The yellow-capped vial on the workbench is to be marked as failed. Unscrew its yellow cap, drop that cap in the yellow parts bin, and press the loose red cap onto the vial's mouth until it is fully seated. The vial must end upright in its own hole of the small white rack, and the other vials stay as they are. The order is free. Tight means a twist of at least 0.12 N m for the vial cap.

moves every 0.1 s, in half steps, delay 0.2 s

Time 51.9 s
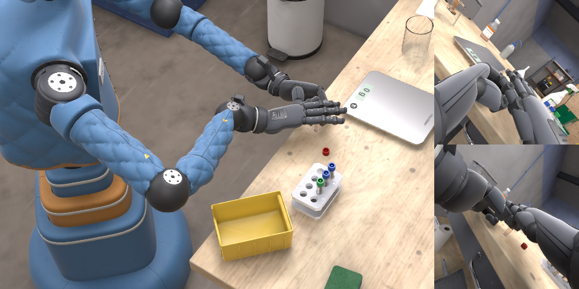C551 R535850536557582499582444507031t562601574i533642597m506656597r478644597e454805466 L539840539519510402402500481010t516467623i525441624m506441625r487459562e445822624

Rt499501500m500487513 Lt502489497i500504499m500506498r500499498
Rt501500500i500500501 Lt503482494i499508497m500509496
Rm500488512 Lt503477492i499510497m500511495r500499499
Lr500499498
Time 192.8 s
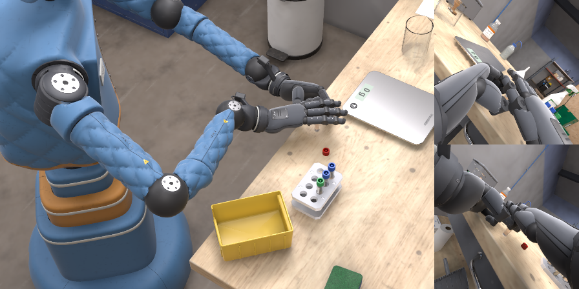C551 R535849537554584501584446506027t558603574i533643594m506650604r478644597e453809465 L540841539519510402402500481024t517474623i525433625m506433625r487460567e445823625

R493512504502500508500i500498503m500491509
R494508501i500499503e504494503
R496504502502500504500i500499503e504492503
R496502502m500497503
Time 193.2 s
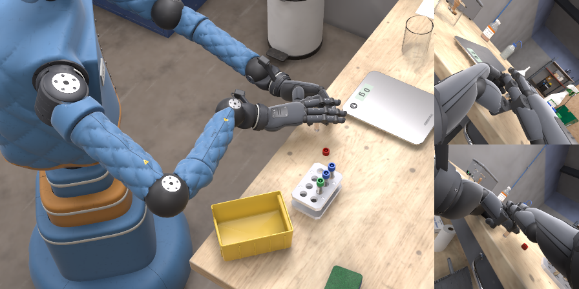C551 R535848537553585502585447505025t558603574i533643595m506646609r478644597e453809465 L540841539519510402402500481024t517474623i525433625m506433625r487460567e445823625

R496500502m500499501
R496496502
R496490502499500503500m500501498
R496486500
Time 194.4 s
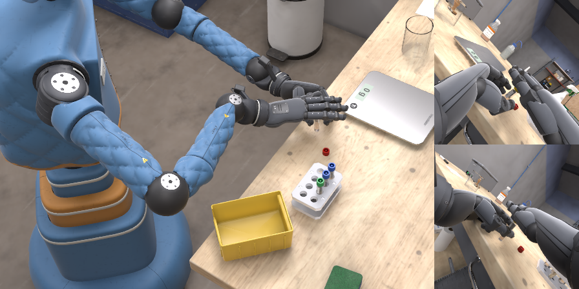C551 R535844537551586503586449505028t558603574i533643597m506652602r478644597e453805464 L540841539519510402402500481024t517474623i525433625m506433625r487460567e445823625

R497502504
R497504504
R497508504
R496508502
R496508502
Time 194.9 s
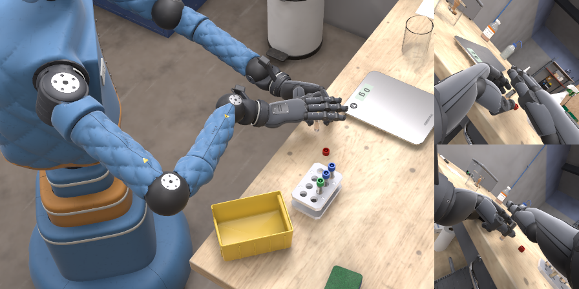C551 R535846537551586503586449505028t558603574i533643597m506652602r478644597e453806465 L540841539519510402402500481024t517474623i525433625m506433625r487460567e445823625

R498508501
R496508502
R496506502
R498508501i500501499
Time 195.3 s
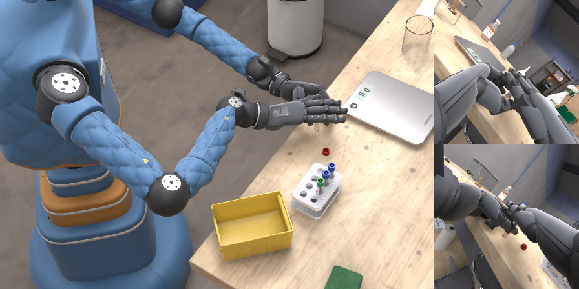C551 R534848537551586503586449505028t558603574i533643596m506652602r478644597e453807465 L540841539519510402402500481024t517474623i525433625m506433625r487460567e445823625

R498510501
R497512499i500500499
R497516499
R497522499i500498502
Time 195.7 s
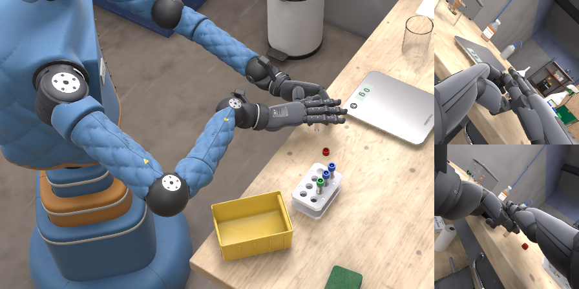C551 R534849538552585503585448505030t558603574i534646593m506652602r478644597e453808465 L540841539519510402402500481024t517474623i525433625m506433625r487460567e445823625

R497524499i500497503
R496520500i500498501m500499502
R496518500i500500499m500499502
Ri500501498
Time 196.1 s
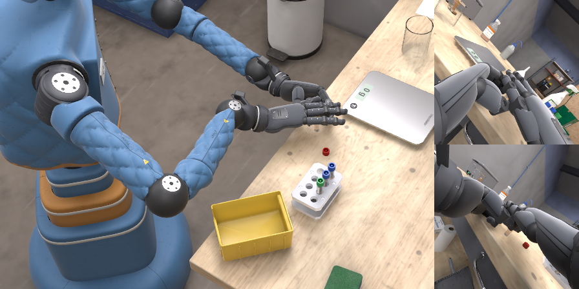C551 R535850537553585503585447505029t558603574i533641598m506656598r478644597e453809465 L540841539519510402402500481024t517474623i525433625m506433625r487460567e445822625

Ri500502497m500496505
Ri500502496m500495506
Ri500502495m500495507
Ri500503494
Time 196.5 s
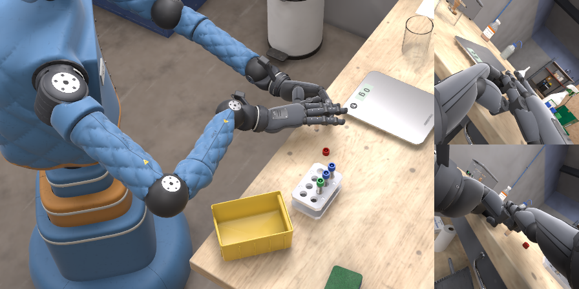C551 R535850537553585503585447505029t558603574i533640600m506656597r478644597e453809465 L540841539519510402402500481024t517474623i525433625m506433625r487460567e445822625

Ri500503494m500494508
R495516503i500502497m500491511
R495514503i500500501m500490511
R495512503i500500502m500491510
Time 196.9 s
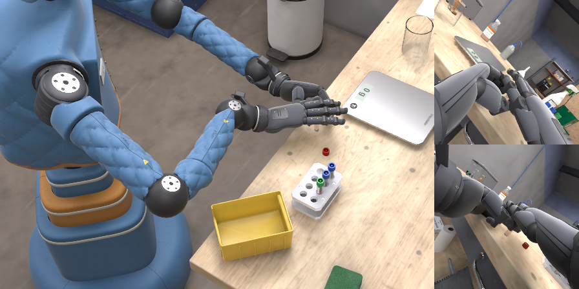C551 R535849537553585503584447505030t558603574i533643594m506657597r478644597e453809465 L540841539519510402402500481024t517474623i525433625m506433625r487460567e445822625

R495510503i500499502
R495506503
R496504502
R496502502
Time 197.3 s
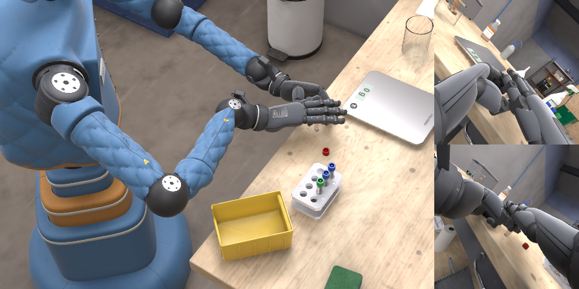C551 R535849538552585503585447505027t558603574i533643596m506651604r478644597e453809465 L540841539519510402402500481024t517474623i525433625m506433625r487460567e445823625

R496498502m500498503
R496494502m500499502
R496492500m500498502
R496490500
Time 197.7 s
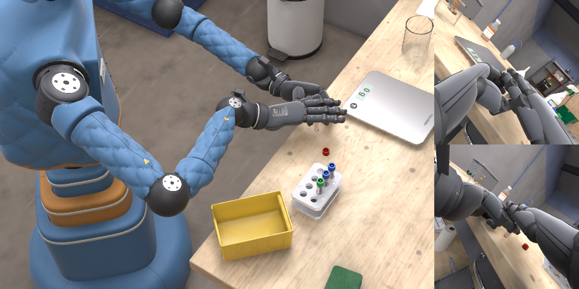C551 R534848538552585503585448505027t558603574i533642596m506650605r478644597e453808465 L540841539519510402402500481024t517474623i525433625m506433625r487460567e445823625

R497486499m500499501
R500484500m500503496
R497484499m500504495e504488500
R497488499m500504495
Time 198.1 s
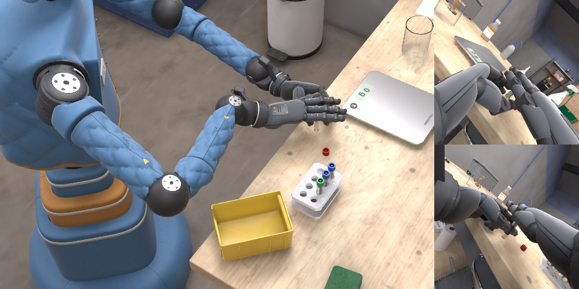C551 R534846538551586503586449505026t558603574i533642596m506649606r478644597e453807465 L540841539519510402402500481024t517474623i525433625m506433625r487460567e445823625

hold
hold
R498496501
hold
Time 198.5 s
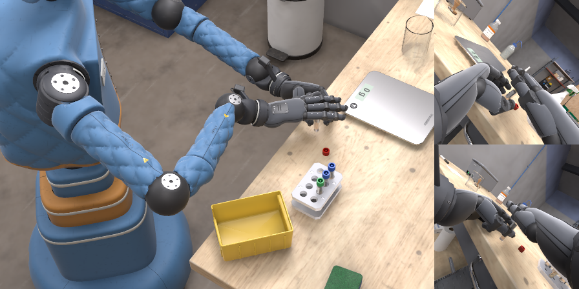C551 R534845537551586503586449505028t558603574i533642596m506653601r478644597e453806464 L540841539519510402402500481024t517474623i525433625m506433625r487460567e445823625

hold
R498500501
R498504501 L492496502
R498508501
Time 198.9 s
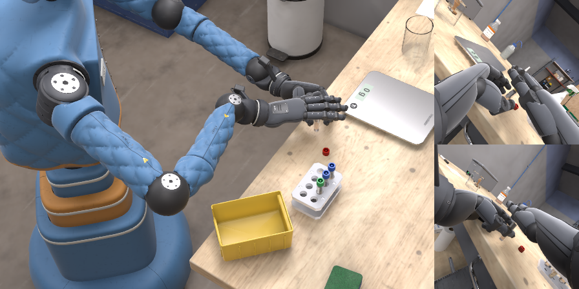C551 R534845537551586503586449505028t558603574i533642596m506653601r478644597e453806464 L540841539519510402402500481024t517474623i525433625m506433625r487460567e445823625

R498508501 L491496505
R496508502
R496508502
R496508502
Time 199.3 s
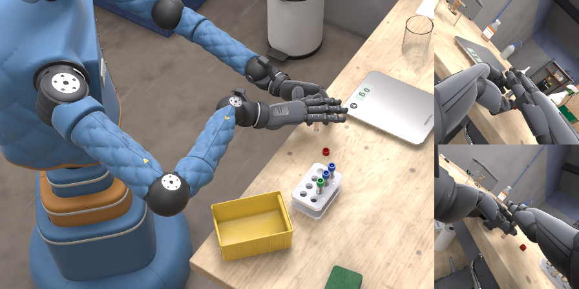C551 R535847537551586503586449505028t558603574i533642596m506653601r478644597e453806464 L540841539519510402402500481024t517474623i525433625m506433625r487460567e445824626

R498506501
R498506501i500499502
R498506501i500499502 L494496501
R497506499i500499502
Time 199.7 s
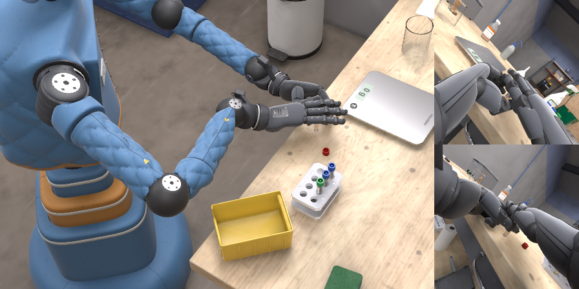C551 R535849537552586503585448505029t558603574i533643595m506653601r478644597e453808465 L539841539519510402402500481024t517474623i525433625m506433625r487460567e445824626

hold
hold
Ri500497504
hold
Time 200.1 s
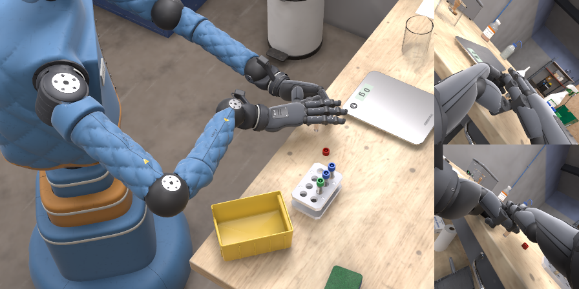C551 R535849537552585503585448505029t558603574i534645594m506653601r478644597e453808465 L539841539519510402402500481024t517474623i525433625m506433625r487460567e445824626

Ri500496504
L492494502
hold
Ri500498502 L493496504
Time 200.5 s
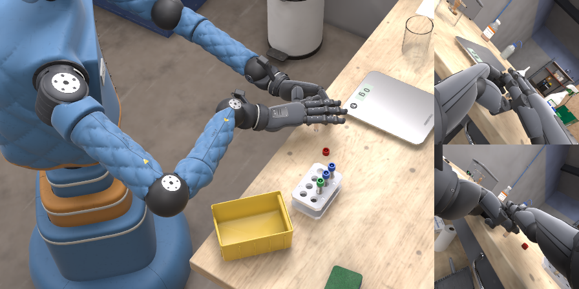C551 R535849537552585503585448505028t558603574i533643596m506653601r478644597e453808465 L539840539519510402402500481024t517474623i525433625m506433625r487460567e445825626

Ri500498503
Ri500497503
Ri500498503 Li500501500m500502500
Ri500498502 Lt500496501i500505500m500505500
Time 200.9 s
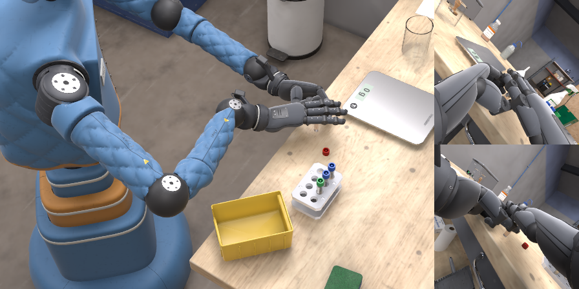C551 R535849537552585503585448505028t558603574i533643596m506653601r478644597e453808465 L539840539519510402402500481024t517474623i525433625m506433625r487460567e444826627

L498494501m500505500
Ri500498502 Lt500496500i499505500m500506500
Ri500498502 Lt500494500i499505500m500506500
Ri500499502 Lt500494500i499505500m500506500
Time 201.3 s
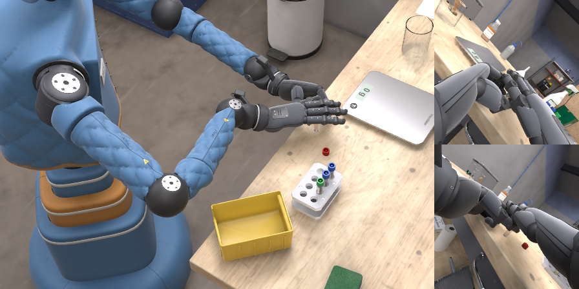C551 R535849537552585503585448505028t558603574i533642597m506653601r478644597e453808465 L539840539519510402402500481017t517471624i525437625m506438625r487460567e445825626

Lt500499500i499506500m500501500
Rm500500501 Lt500496499i500502500m500503499
L496498500t501491497i500503498m500505497r500500499
Ri500498502 Lt501487496i500505498m500507497r500500497
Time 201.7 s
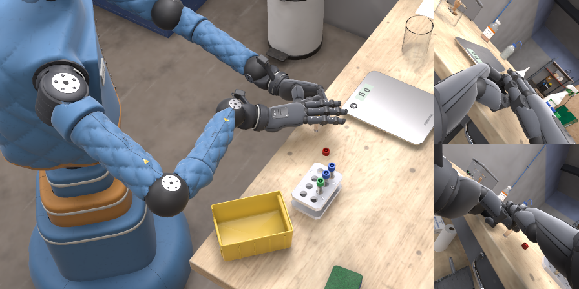C551 R535849537552585503585448505029t558603574i533643596m506654601r478644597e453808465 L539840540519510402402500481011t517469624i524442626m506441626r487460567e445825626

Rm500499501 Lt501486496i500506498m500507497
Ri500498502m500498502 Lr500500497
Rm500499501 Lr500500497
Ri500499501m500498501 Lt501488496
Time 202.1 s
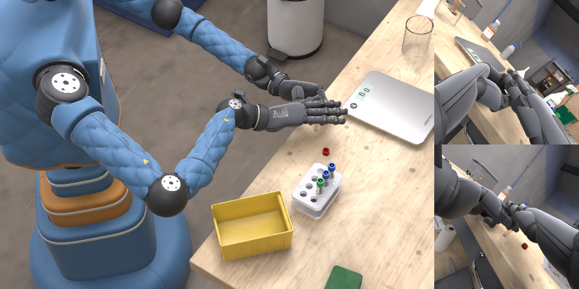C551 R535848537552585503585448505028t558603574i533642597m506654601r478644597e453808465 L539840539519510402402500481009t517468624i524442625m506442625r487460564e445825626

Rm500500499 Lt501495499i500502499m500503499r500499500
Rm500499500 Lt500501500i500499500m500499500r500500502
Ri500501500 Lt500501500
Rm500500498 Lt500501500i500498500m500498500
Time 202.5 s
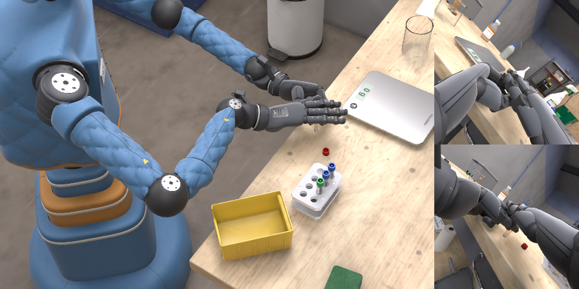C551 R535848537552585503585448505027t558603574i533641598m506653602r478644597e453808465 L539840539519510402402500481011t517469624i525441625m506441625r487459562e445825626

Ri500500499 Lt500502500i500498500m500498500
Ri500498502m500501497 Lt500504500i500496500m500496500
Ri499496504m500501497 Lt500505500i501494500m500494500r500500502
R496512500i499496504m500502496 Lt500502500i500496500
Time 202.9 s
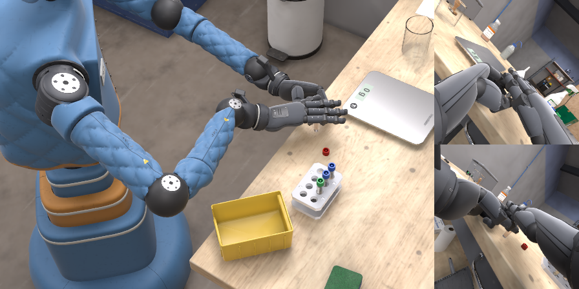C551 R535848537552585503585447505028t558603574i533643596m506652603r478644597e453808465 L539840539519510402402500481015t517471624i525439625m506439625r487460563e445825626

Ri500500499m500503494 Lt500499500m500498500r500500502
Ri500502497m500504493 Lr500500502
Rm500504492
Ri500501497m500505491 Lm500500499
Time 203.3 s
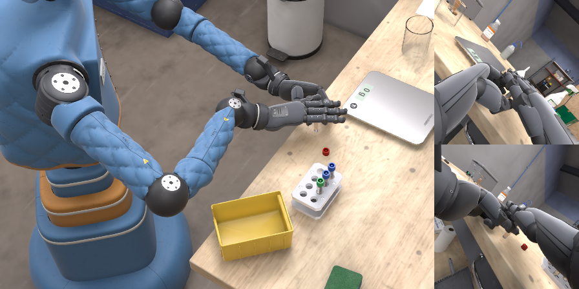C551 R535848537553585503585447505027t558603574i533641599m506652603r478644597e453808465 L539840539519510402402500481022t517473624i525435625m506434625r487460566e445824626

Ri500501497m500504491 L496496500
Ri500502496m500499499 L496496500
Ri500502495m500499500 L496496500
Rm500499502
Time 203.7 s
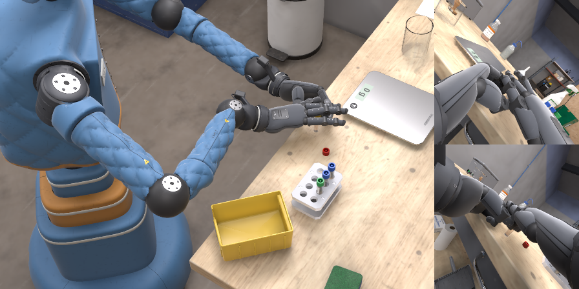C551 R535850537551586503586448505030t558603574i533641599m506658593r478644597e453808465 L539841539519510402402500481021t517472624i525435625m506434624r487460567e445825626

Ri500501495m500499502
Ri500501499m500499503 L495496503
Rm500498504
Ri500501501
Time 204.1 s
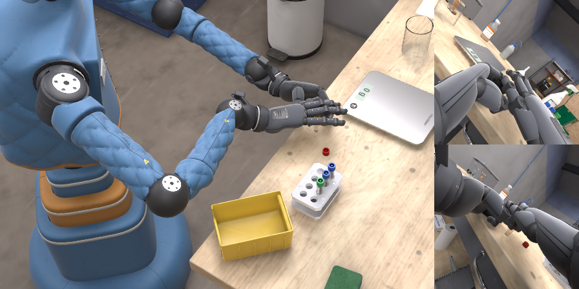C551 R534850537551586503586449505030t558603574i533643594m506656595r478644597e453808465 L540840539519510402402500481022t517472624i525435625m506434624r487460567e445824625

Ri500499503m500498504
Ri500499502
R497498504m500498503
R497498504i500501499m500497504
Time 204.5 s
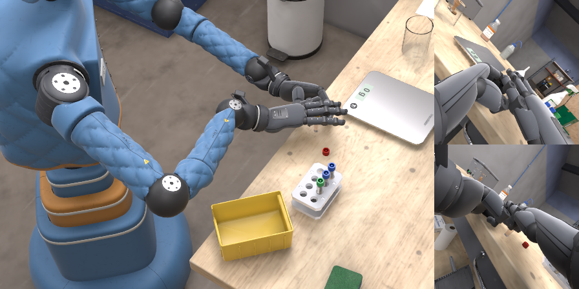C551 R534849537552586503585448505030t558603574i533644595m506655597r478644597e453808465 L540840539519510402402500481022t517472624i525435625m506434624r487460567e445824625

R497496504i500500499m500499502
R499494503i500499500m500499502
R499490503m500498503
R499488503m500497503
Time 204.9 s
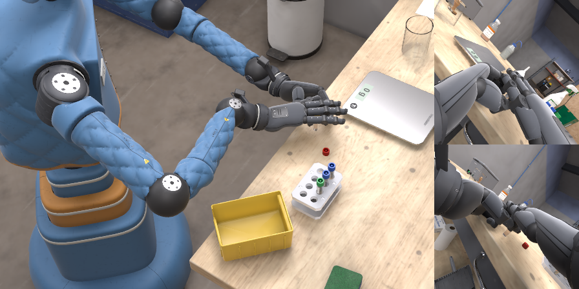C551 R534849537551586503586449505029t558603574i533643596m506655599r478644597e453808465 L540841539519510402402500481022t517472624i525435625m506434624r487460567e445824625

R496484502
R497484499
R497484499m500501499
R497486499
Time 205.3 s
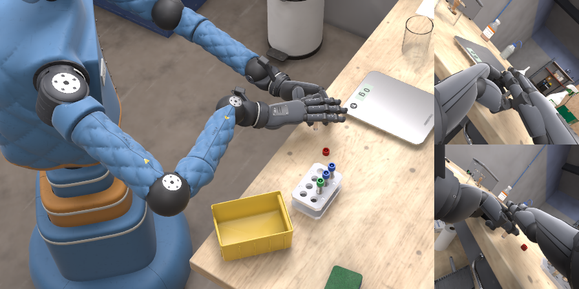C551 R534847537551586503586449505027t558603574i533642596m506652602r478644597e453807465 L540840539519510402402500481022t517472624i525435625m506434624r487460567e445824625

R499490498
R499494498
R497496499
hold
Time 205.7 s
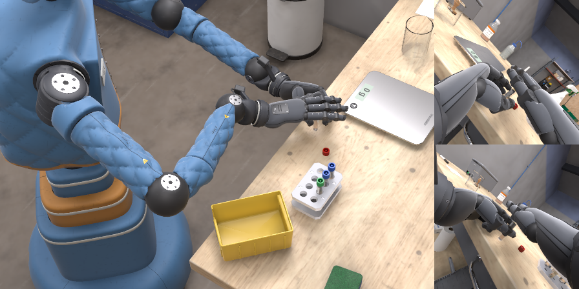C551 R535845537551586503586449505028t558603574i533642596m506653601r478644597e453806464 L540840539519510402402500481022t517472624i525435625m506434624r487460567e445824625

hold
hold
hold
hold
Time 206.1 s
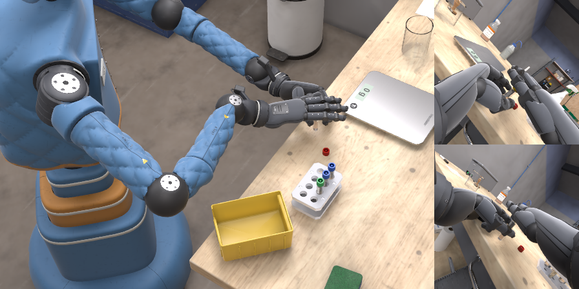C551 R534845537551586503586449505028t558603574i533642596m506653601r478644597e453806464 L540841539519510402402500481022t517472624i525435625m506434624r487460567e445824625

hold
R496498505 L493496504
R495500507 L490496507
R493500508 L491496509
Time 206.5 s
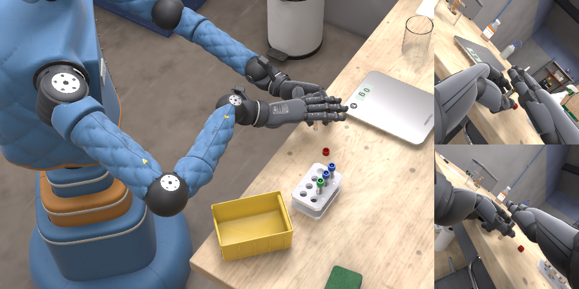C551 R534845537551586503586449505028t558603574i533642596m506653601r478644597e453806464 L540840539519510402402500481022t517472624i525435625m506434624r487460567e445824625

R495502507 L492496507
R496504505
R498506501
R498504501
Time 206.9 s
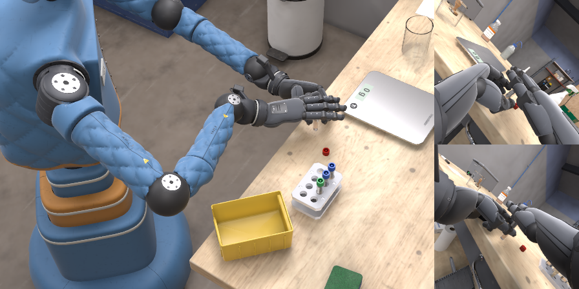C551 R534846538551586503586449505028t558603574i533642596m506653601r478644597e453807465 L539841540519510402402500481021t517472624i525435625m506434624r487460567e445825627

hold
R496498502
hold
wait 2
Lt500493499i499506499m500505500
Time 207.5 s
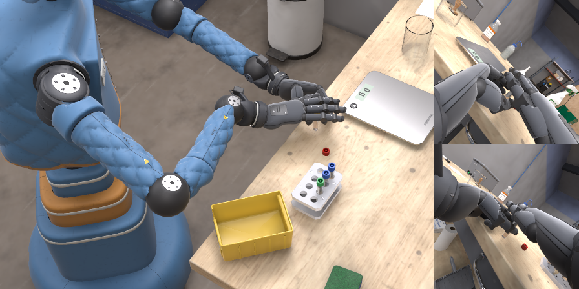C551 R534847538551586503586449505028t558603574i533642596m506653601r478644597e453808465 L539841540519510402402500481021t517472624i525435625m506434624r487460567e445826627

hold
Li500505500m500505500
Lt500498500i500501500m500505500
Lt501500500i500499500m500501500
Lt501488496i500505498m500504497r500500498
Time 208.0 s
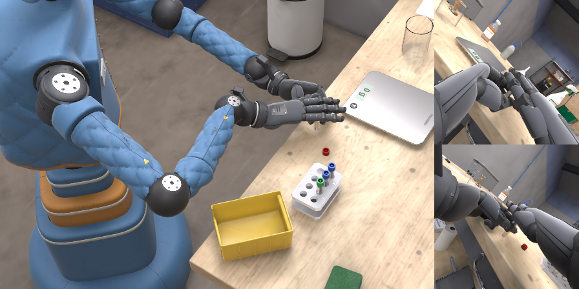C551 R534847538551586503586449505028t558603574i533642596m506653601r478644597e453808465 L539841540519510402402500481012t517467624i525439625m506439625r487460567e445825627

Lt503476491i499511496m500509495r500500497
Lt503470486i499516494m500513493r500500497
R498498501 Lt503472488r500500497
R498500501 Lt503474488m500514493r500500497
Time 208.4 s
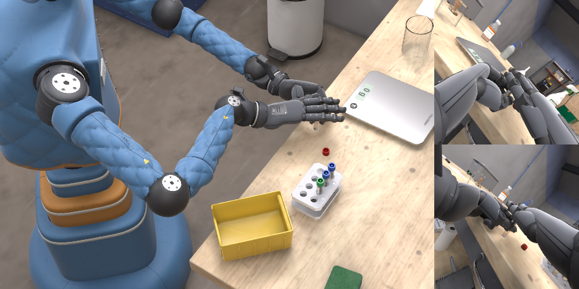C551 R534847538551586503586449505028t558603574i533642596m506653601r478644597e453808465 L539841540519510402402500481007t517463622i525440624m506440624r487460564e445825627

R498502501 Lm500508497r500500497
R498504501 Lt503484492i499511496r500500497
R496514502 Lt500511505i500497502m500495504r500500506
R496514502i500499501 Lt500507505i500500502m500498504
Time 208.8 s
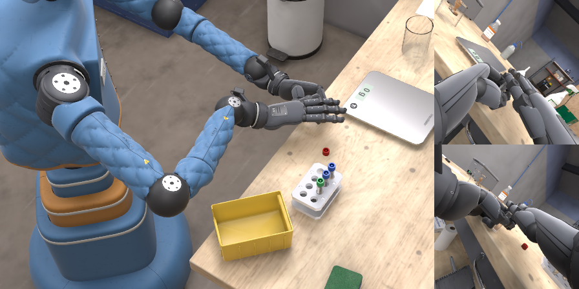C551 R534848538551586503586449505028t558603574i533642596m506653601r478644597e453808465 L539841540519510402402500481000t517452619i524445623m506448621r487460561e445825627

Ri500499502 Lt500504504i500502501m500500503
R498496501500500500500i500499502 Lt500499501i500505500m500503501r500500502
L496496500t501491496i500506497m500503497r500500499
Ri500498503 Lt502480491i499511495m500508495r500500497
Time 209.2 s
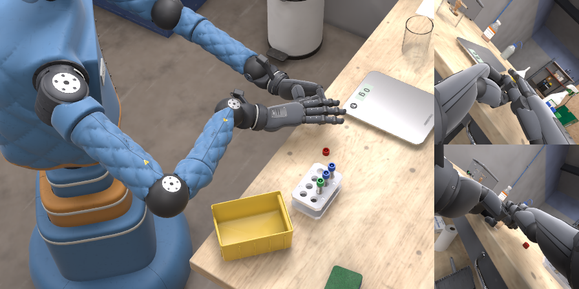C551 R534849538552585504585448504029t558603574i534644594m506653601r478644597e453809465 L539841540519510402402500481000t517459624i524444625m506447625r487460566e445825627

Ri500498503 Lt504473485i499515493m500512492
Ri500497504 Li499514494m500511494r500500497
R496498502 Lt504476487i499515493r500500497
R496492502 Lt504478488
